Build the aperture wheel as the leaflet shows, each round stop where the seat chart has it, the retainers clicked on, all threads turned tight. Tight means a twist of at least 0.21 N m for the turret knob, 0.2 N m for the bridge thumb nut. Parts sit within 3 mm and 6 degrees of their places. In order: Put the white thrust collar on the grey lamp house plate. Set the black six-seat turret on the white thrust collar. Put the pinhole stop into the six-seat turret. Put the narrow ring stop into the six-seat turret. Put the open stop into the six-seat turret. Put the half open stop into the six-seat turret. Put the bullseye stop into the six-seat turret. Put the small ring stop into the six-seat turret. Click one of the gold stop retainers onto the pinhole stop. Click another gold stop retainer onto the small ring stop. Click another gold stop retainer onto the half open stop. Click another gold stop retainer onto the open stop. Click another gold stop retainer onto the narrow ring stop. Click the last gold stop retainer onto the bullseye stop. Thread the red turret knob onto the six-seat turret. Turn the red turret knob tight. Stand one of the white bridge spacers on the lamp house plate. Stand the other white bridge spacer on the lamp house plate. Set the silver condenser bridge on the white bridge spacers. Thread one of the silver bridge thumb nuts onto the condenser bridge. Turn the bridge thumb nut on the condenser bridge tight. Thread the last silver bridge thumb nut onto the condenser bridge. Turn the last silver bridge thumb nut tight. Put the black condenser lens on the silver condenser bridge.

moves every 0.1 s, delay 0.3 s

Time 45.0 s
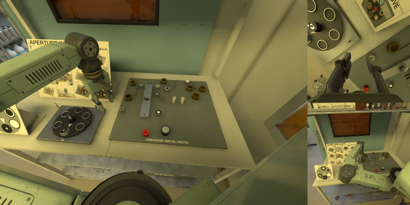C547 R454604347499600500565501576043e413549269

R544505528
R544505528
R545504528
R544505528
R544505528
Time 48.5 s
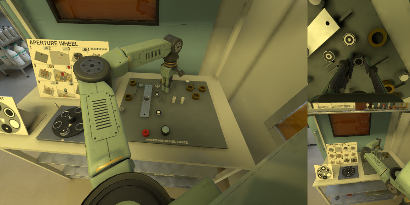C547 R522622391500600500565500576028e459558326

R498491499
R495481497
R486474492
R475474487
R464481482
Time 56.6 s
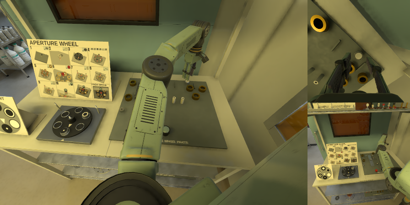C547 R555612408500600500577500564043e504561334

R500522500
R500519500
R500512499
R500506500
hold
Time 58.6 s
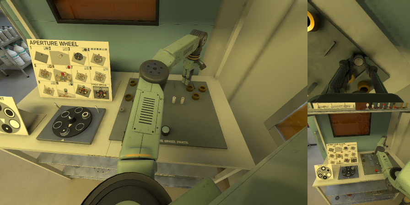C547 R555621408500600500578500563028e502565335

R464486478
R457494473499499500500e440484489
R454499471
R455499472
R455500472
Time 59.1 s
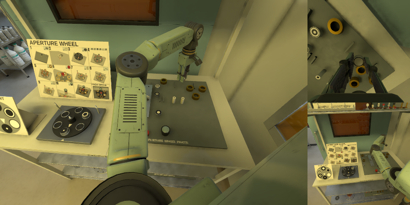C547 R540611399500600501577499563028e479556332

R454500471499499500500
R453500471
R453500471499499500500
R454500471
R453500471499499500500
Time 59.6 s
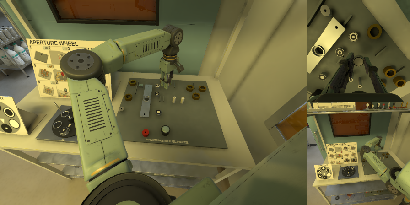C547 R516611383500600501577499564028e451551320

R453500471499499500500
R454500471499499500500
R455500471499499500500
R454500471
R453500471499499501500
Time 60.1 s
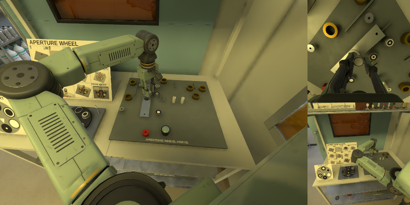C547 R491611368500600501575499566028e429550301

R454500472499498501500e477498457
R456499472e480499457
R455499472499499500500e482502456
R453500471
R454500471499499500500
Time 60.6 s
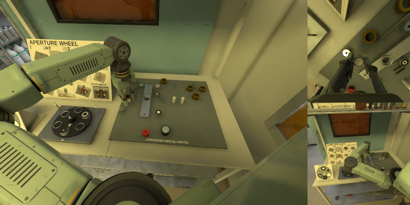C547 R467611352500600501574500567028e415550277

R456500472
R455500472499499500500
R455500472
R457500473500499500500
R462500476
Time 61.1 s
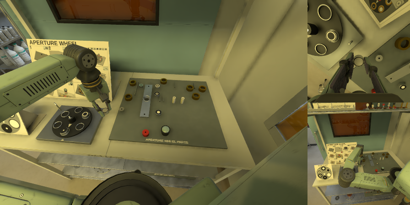C547 R442611336500600500573500569028e408553252

R468500480500499501500
R477500486
R484500491
R492500496
hold
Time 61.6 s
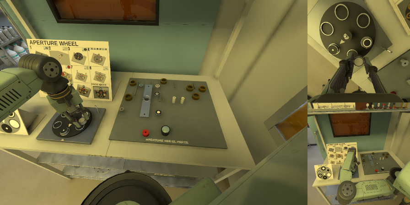C547 R423611324500600501572499570028e408557235

hold
hold
R500507501
R499515501
R499515501
R500511500
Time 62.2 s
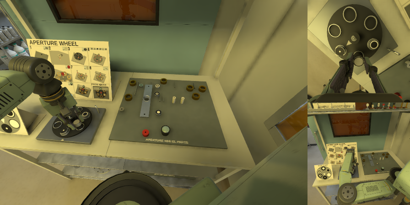C547 R421611323500600500572500570028e408557234

hold
R500502500
hold
hold
R500500500500500500512
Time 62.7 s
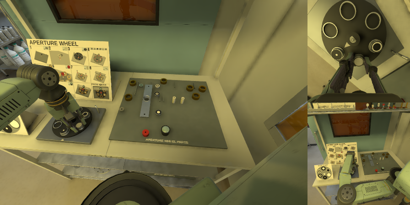C547 R421617324500600500572500570028e407560234

hold
hold
hold
hold
hold
R500495500
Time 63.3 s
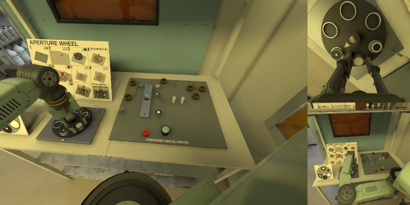C547 R421617324500600500572500570040e407560234

R500485500
R502474501e504484502
R506466501
R515468504499500500503
R527479507
